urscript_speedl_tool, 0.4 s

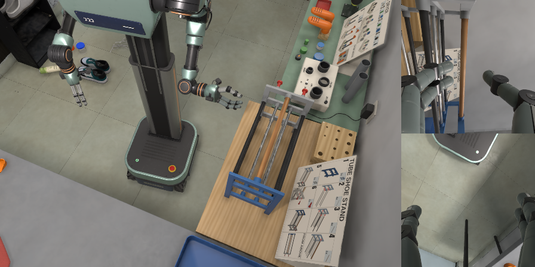R -550 1150 848, 1 100 0, 26 -1 -97, 126, tips 0 -75 146, 12 74 147, -12 74 147. L 156 1070 739, 92 -9 -38, -8 -100 4, 40, tips 0 29 145, 12 -28 146, -12 -28 147. Base. Camera 1334, 0 88 48, 100 0 0

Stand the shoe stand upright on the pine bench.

halt
